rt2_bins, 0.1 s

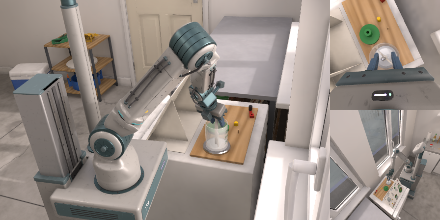R 339 379 137, 21 43 -88, 90 -44 -1, 36. Base. Camera 477 -793 885, -25 83 -50, 97 24 -8

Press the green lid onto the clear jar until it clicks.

0 128 128 129 128 128 128 172 128 128 128
